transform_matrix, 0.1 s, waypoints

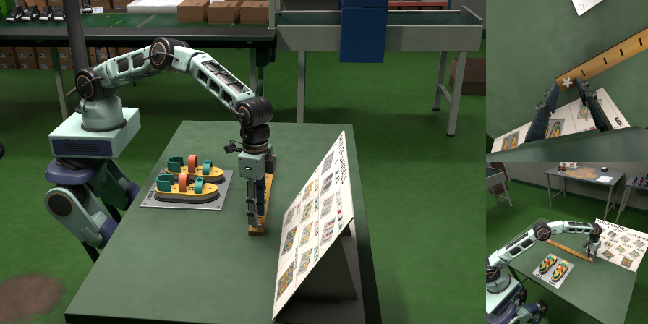R 581 -392 877, 0 0 -100, 25 97 0, 42. Base. Camera 719 -1611 1616, -12 89 -43, 99 13 -3
matrix: -0.968 0.250 0.001 0.581 0.250 0.968 -0.002 -0.392 -0.002 -0.002 -1.000 0.877; gripper: 0.042
base: 0.000 0.000 0.000

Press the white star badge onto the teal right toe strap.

matrix: -0.969 0.246 0.000 0.581 0.246 0.969 -0.005 -0.392 -0.002 -0.005 -1.000 0.859
